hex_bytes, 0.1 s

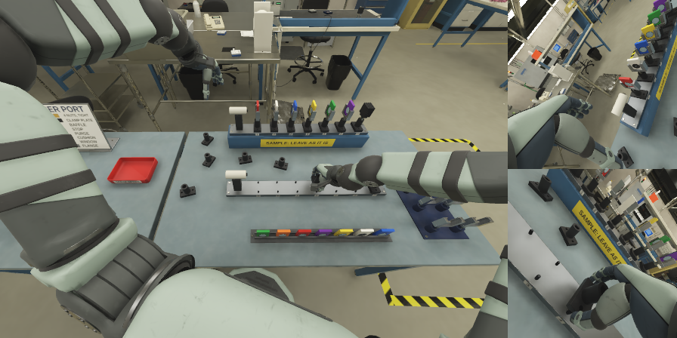R 241 544 338, 1 100 -1, -2 1 100, 54, tips 13 8 104, 20 74 105, 5 74 105, -9 36 47. L -131 291 535, 0 100 1, -34 1 -94, 81, tips 13 10 103, 18 -89 104, 3 -89 105, -11 -90 102. Base. Head 20 54. Camera 598, 0 81 59, 100 0 0

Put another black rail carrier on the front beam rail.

8017F484D800800800852800800800800800800800800800800800800800800800800800800000800800800800800800800800800800800800800800800800800
